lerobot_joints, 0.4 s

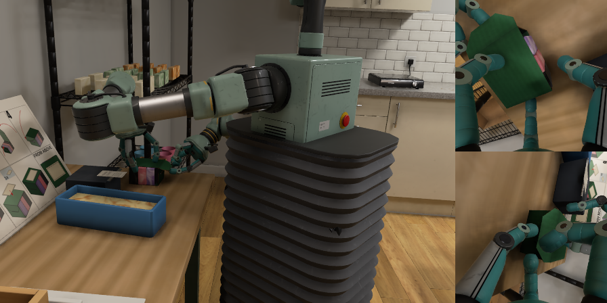R joints 39 10 -65 115 68 -68 56, 354 199 819, 6 86 -51, 71 33 63, 11, tips 0 2 146, 16 10 108, -17 9 109. L joints 70 57 -69 109 135 -120 40, 417 282 845, -18 -15 -97, -62 78 -1, 76, tips 0 46 146, 41 -23 147, -39 -23 147. Torso joints 289. Base. Camera -595 983 1258, 65 -70 -29, -73 -69 4
{"right_j1.pos": 38.6, "right_j2.pos": 10.3, "right_j3.pos": -64.8, "right_j4.pos": 114.7, "right_j5.pos": 67.8, "right_j6.pos": -67.7, "right_j7.pos": 56.2, "right_grip.pos": 8, "right_thumb_x.pos": 0.0, "right_thumb_y.pos": 2.4, "right_thumb_z.pos": 145.7, "right_index_x.pos": 16.5, "right_index_y.pos": 9.8, "right_index_z.pos": 108.5, "right_middle_x.pos": -16.7, "right_middle_y.pos": 9.3, "right_middle_z.pos": 108.7, "left_j1.pos": 69.7, "left_j2.pos": 56.9, "left_j3.pos": -68.8, "left_j4.pos": 109.1, "left_j5.pos": 135.0, "left_j6.pos": -119.7, "left_j7.pos": 40.3, "left_grip.pos": 54, "left_thumb_x.pos": 0.0, "left_thumb_y.pos": 46.2, "left_thumb_z.pos": 146.1, "left_index_x.pos": 41.1, "left_index_y.pos": -22.8, "left_index_z.pos": 146.6, "left_middle_x.pos": -39.2, "left_middle_y.pos": -22.9, "left_middle_z.pos": 146.5, "t1.pos": 289.0, "forward.pos": 0.0, "left.pos": 0.0, "turn_left.pos": 0.0}

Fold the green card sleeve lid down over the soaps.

{"right_j1.pos": 38.5, "right_j2.pos": 10.9, "right_j3.pos": -64.8, "right_j4.pos": 116.3, "right_j5.pos": 67.7, "right_j6.pos": -68.5, "right_j7.pos": 57.5, "right_grip.pos": 9, "right_thumb_x.pos": 0.0, "right_thumb_y.pos": 2.6, "right_thumb_z.pos": 145.4, "right_index_x.pos": 16.4, "right_index_y.pos": 10.0, "right_index_z.pos": 108.7, "right_middle_x.pos": -16.8, "right_middle_y.pos": 9.4, "right_middle_z.pos": 108.6, "left_j1.pos": 69.4, "left_j2.pos": 56.9, "left_j3.pos": -69.1, "left_j4.pos": 110.0, "left_j5.pos": 133.5, "left_j6.pos": -119.6, "left_j7.pos": 41.0, "left_grip.pos": 53, "left_thumb_x.pos": 0.0, "left_thumb_y.pos": 46.3, "left_thumb_z.pos": 146.1, "left_index_x.pos": 39.1, "left_index_y.pos": -22.1, "left_index_z.pos": 147.1, "left_middle_x.pos": -39.5, "left_middle_y.pos": -22.9, "left_middle_z.pos": 146.5, "t1.pos": 288.8, "forward.pos": 0.1, "left.pos": 0.2, "turn_left.pos": 0.0}
